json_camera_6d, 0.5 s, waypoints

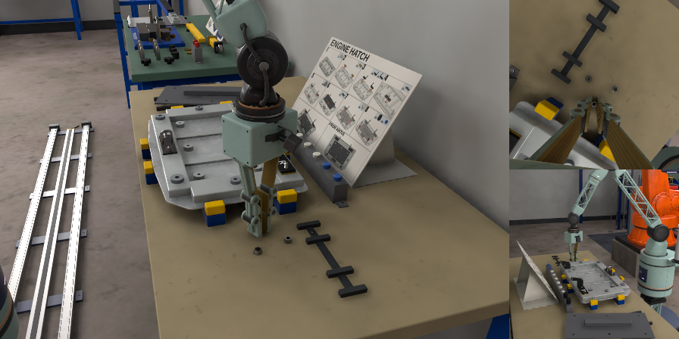R 10 109 908, 0 88 48, -73 33 -60, 12. Camera 558, 0 -88 -48
{"arm": {"position": [0.010, 0.109, 0.908], "rotation": [0.684, 0.352, -0.639, -0.730, 0.328, -0.600], "gripper": 0.012}}

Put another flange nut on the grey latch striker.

{"arm": {"position": [0.000, 0.068, 0.900], "rotation": [0.687, 0.349, -0.637, -0.727, 0.330, -0.602], "gripper": 0.000}}
